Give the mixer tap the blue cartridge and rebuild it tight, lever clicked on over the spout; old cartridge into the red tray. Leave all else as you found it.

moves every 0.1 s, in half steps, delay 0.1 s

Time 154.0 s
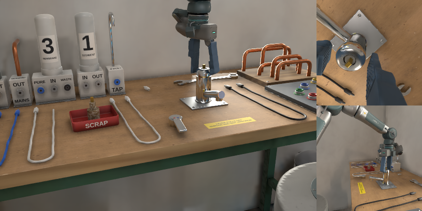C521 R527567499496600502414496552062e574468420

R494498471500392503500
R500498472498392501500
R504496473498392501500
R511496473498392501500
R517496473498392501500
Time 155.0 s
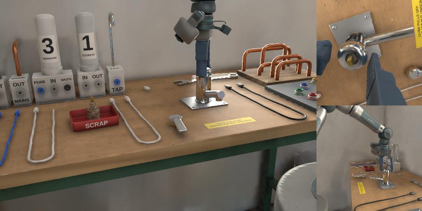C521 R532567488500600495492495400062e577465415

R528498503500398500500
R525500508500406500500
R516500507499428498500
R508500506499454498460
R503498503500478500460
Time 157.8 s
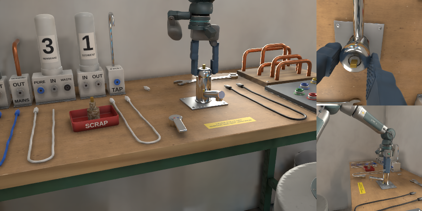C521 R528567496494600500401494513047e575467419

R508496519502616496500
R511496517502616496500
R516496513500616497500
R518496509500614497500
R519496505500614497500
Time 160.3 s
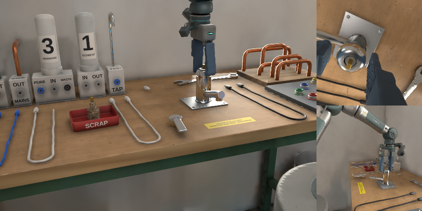C521 R529567501498600504442496581062e574468421

R484498477500392503500
R488496473500392503500
R494496471498392501500
R500498472498392501500
R506498472498392501500
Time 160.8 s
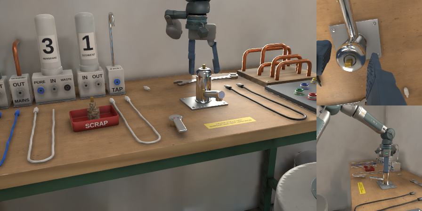C521 R526567495496600499400496493062e574467418

R510496471498392501500
R515496474498392501500
R521498478498392501500
R524498482498394501500
R525496487498394501500
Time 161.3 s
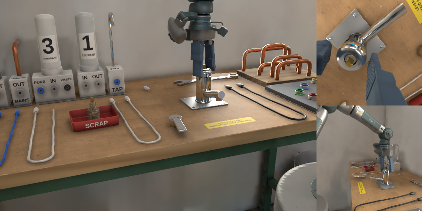C521 R530567489498600496453495412062e576465415

R528496493498392501500
R529498497498392501500
R528500503500396500500
R524500507500406500500
R515500509499430498500
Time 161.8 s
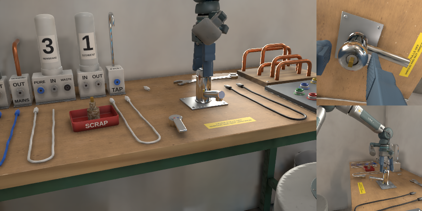C521 R537567489502600496546495411062e578464415

R508500509499456498460
R504498505500478500460
R503498500500494500460
hold
hold
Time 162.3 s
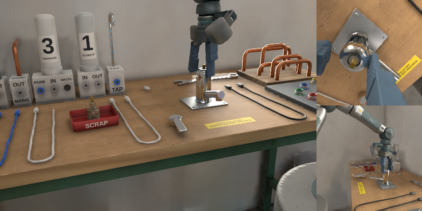C521 R537567490504600496563494423062e577465416

hold
R500498500501500502460
R502498499501500502490
R502498499501500502490
R502498499501500502490
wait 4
R497498497502516499500
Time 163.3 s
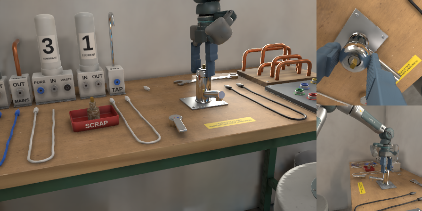C521 R537567490504600496563494423048e577465416

R493498495502536499500
R488498495501566502500
R482498494501592502500
R477498498503608500500
R476498502503614500500
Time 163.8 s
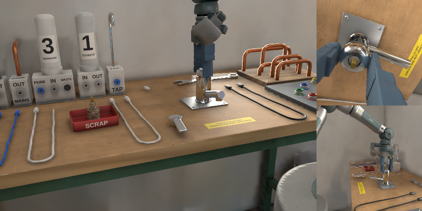C521 R534567489502600494512494401048e576465416

R477498506503614500500
R479498509503614500500
R483498514504614499500
R486498517504614499500
R491498520505614496500
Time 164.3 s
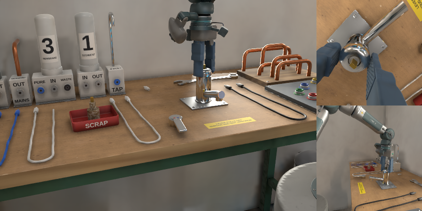C521 R528568492496600495419494442048e575466418

R494498521505614496500
R499498521505614496500
R504496520503616495500
R510496518502616496500
R513496515501614494500
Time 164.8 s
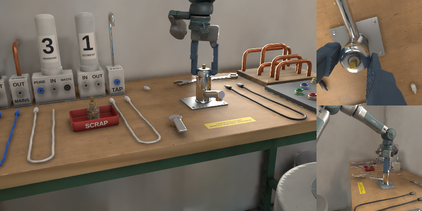C521 R528568498494600502411494544048e575467419

R517496512499614496500
R519496508499616496500
R521496503499616496500
R520496499497614497500
R519496495499612498500
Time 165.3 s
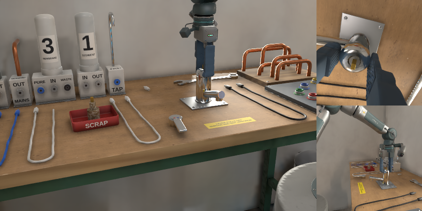C521 R534568501499600506496494600048e576467419

R516496492499604498500
R511496491499580498500
R505496493499552498514
R500496497500526500500
hold
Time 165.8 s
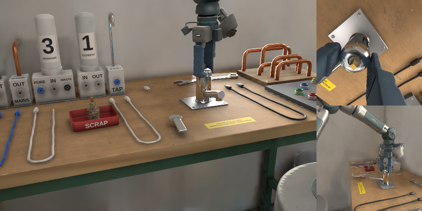C521 R538568500504600504563495578048e576466419

R496496498
hold
hold
R502494499500492500500
R500492503500480500500
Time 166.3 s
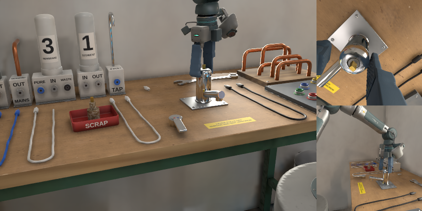C521 R537568500503600504564495577062e576466419

R494492508498452501500
R488496510498426501500
R484498508498408501500
R477498503500398500500
R475498498501394502500
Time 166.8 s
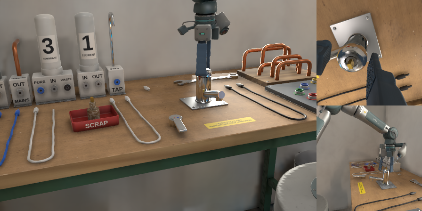C521 R534567503501600504508496600062e575468421

R474498490500392503500
R477496485498392501500
R479498481498392501500
R484498477500392503500
R490496475500392503500
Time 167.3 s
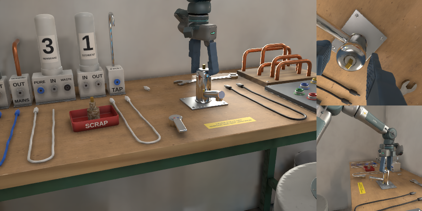C521 R527567499497600503420496560062e574467420

R496496473498392501500
R500498472498392501500
R504498471498392501500
R510496471498392501500
R515496474498392501500
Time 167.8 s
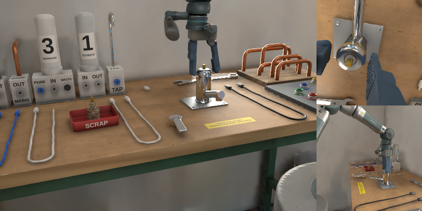C521 R526567492496600498407496464062e575466417

R519498479498392501500
R524498482498392501500
R527496486498392501500
R529496491498392501500
R529498497498394501500
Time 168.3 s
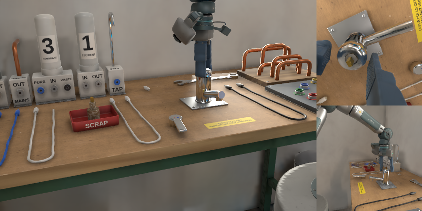C521 R532567488499600495481495402062e577464415

R527500504499398498500
R524500507500406500500
R515500509500428500500
R509498508500454500460
R504498505500478500460
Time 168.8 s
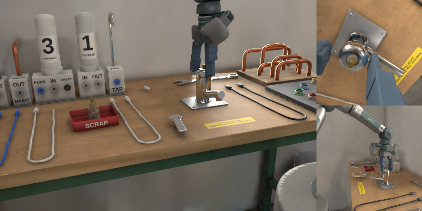C521 R537567490503600496559495419062e577465415

R501498502500494500460
R502498499500500500460
R502498499500502500490
R502498496500502500490
R503498497500500500490
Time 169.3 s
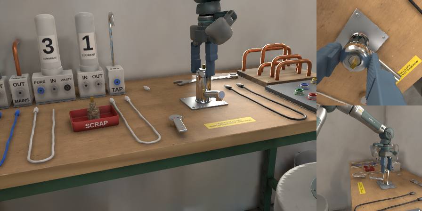C521 R537567490503600496563495423047e577465416

hold
hold
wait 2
R499498496500514500500
R495498494500532500500
R489498493502560499500
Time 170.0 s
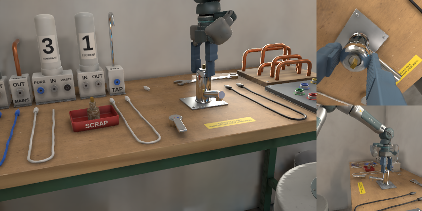C521 R537567490503600496557495418047e577465416

R484498493502584499500
R481498495500598500500
R479498499500604500500
R478498502502606499500
R479498507503606500500
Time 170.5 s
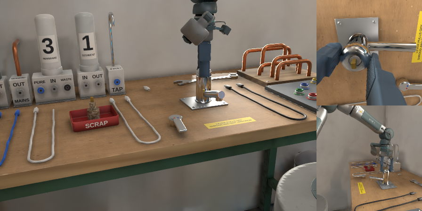C521 R532567489500600494478494403047e576466417

R482498510503606500500
R485498513503606500500
R487498516503608497500
R491498518503608497500
R495498519503606497500
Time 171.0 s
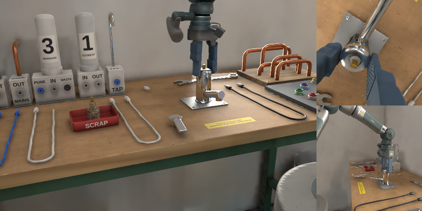C521 R528568493495600497406494467047e575466418

R498498520503606497500
R502498519502608496500
R507498518502608496500
R510498515502608496500
R513498513500608497500
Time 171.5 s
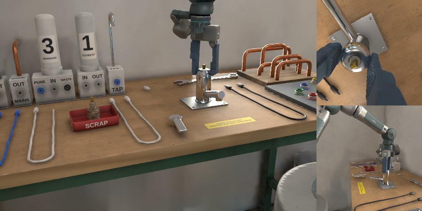C521 R529568499495600503421495561047e575467420

R516498510500608497500
R518498506500608497500
R518498500500608497500
R519498498500608497500
R518498493500604497500
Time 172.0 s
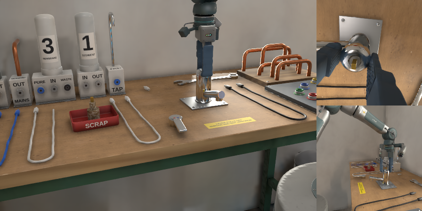C521 R534568501500600505508495600047e576467420

R514498491502596499500
R509498492502572499500
R505498493500548500500
R502498493498530501500
R501496494498514501500
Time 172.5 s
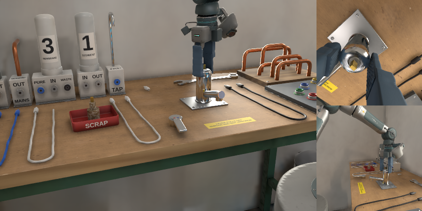C521 R538568500504600505566494575048e576466419

hold
hold
R499496496498504501514
hold
hold
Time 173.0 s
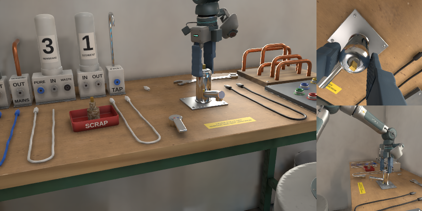C521 R538568500504600504568494573062e576466419

hold
hold
hold
R502488499
R503478500
R503462500
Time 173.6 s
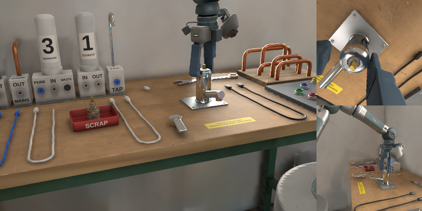C521 R538567500504600503569495572062e577466419

R502454496500496500500
R495456491503484500500
R486464480504466502500
R472478463508442501500
R459490451512422498500
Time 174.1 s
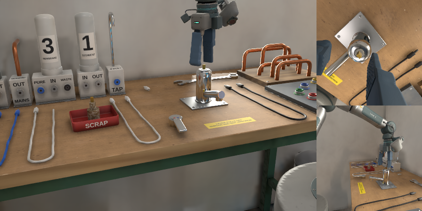C521 R536557497502600506555493583062e579463412

R449498438513406497500
R444500432513396494500
R443504425515394490500
R442510420517394486500
R444524416517394483500
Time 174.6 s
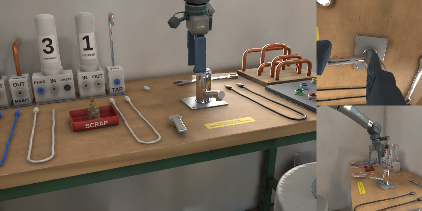C521 R521557479497598520466480592062e580459397

R444536414516396479500
R448548411517396473500
R453556412518400472500
R461556418518410472500
R470548429515424474500
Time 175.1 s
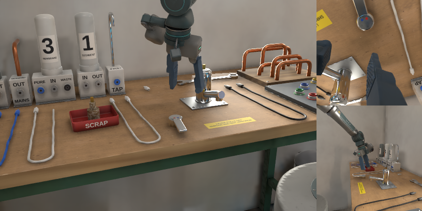C521 R506570456495594534403487520062e577458390

R479534450510448481500
R490520469505468488500
R497506487502486496500
R501500494
hold
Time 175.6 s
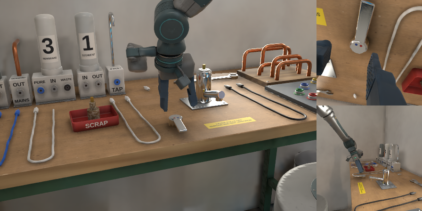C521 R502577446494592539401500483062e574459389

hold
R503504500
R504512502
R502526506
R500536513
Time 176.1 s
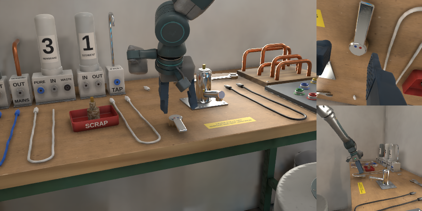C521 R502580447494592539401500484062e572459390

R501540517
R504536517
R507526512
R508516506
R507506502
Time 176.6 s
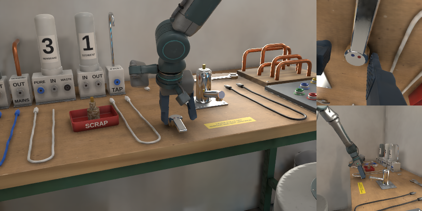C521 R503589451494592538401500484062e566462395

hold
hold
R502496499500500500460
R502498499500500500460
R502498499500500500460
R502498499500500500460
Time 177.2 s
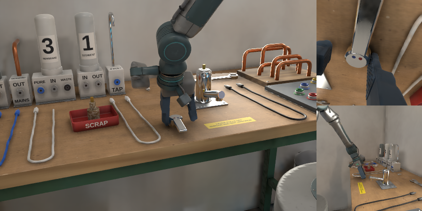C521 R503590451494592538401500484044e566462395

R502496499500500500490
R503496497500500500490
R503496497500500500490
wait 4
R503488500
R504478502
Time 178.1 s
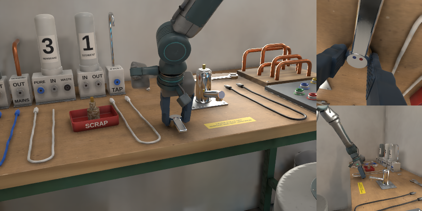C521 R503589451494592538401500484039e567462395

R511460514500498500500
R520444528
R535430552500496500500
R544422573500494500500
R553418586500492500500
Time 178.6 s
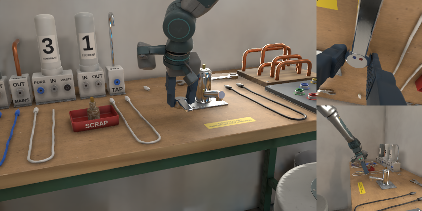C521 R509574462492592538402500480039e577458393

R555418592500492500500
R556424594502492499500
R556432594502492499500
R551450585502492499500
R544468573502494499500
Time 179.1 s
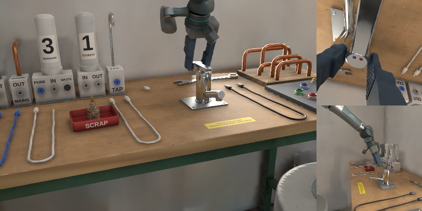C521 R524556487489592537404499473039e585458395

R532488551502496499500
R521500532
R510504512
R504504502
hold
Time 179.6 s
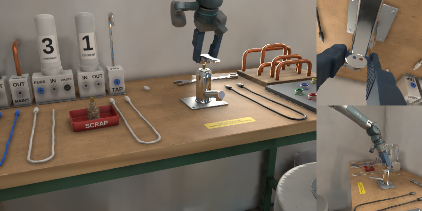C521 R528556496489592537404500471039e584458398

R500500497
hold
hold
R503498497
R503500497
R503506497
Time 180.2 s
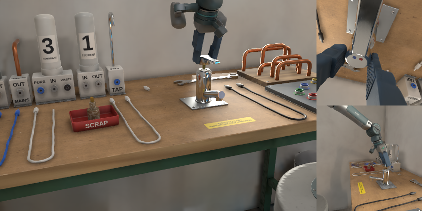C521 R528556496489592537404500471039e584458398

R503512497
R502516499
R502516499
R502512499
R503506497
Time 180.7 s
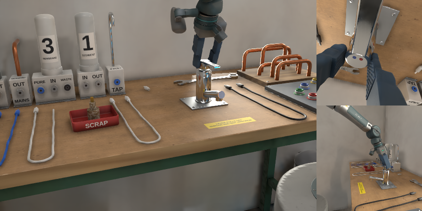C521 R528560496489592537404500471039e583459400

hold
hold
R502508499498498501500
R502512499
R501518502498498504500
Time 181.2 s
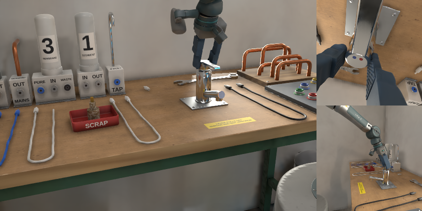C521 R528560496489592538404500471039e583459400

R500524503498498507500
R500528503
R500530503497498505500
hold
R500528503
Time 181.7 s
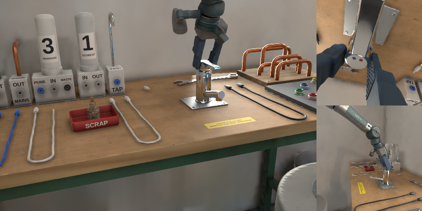C521 R528561496486591538405498469039e583459400

hold
hold
R501520502496500501500
R501516502497502500500
R503510500499502498500
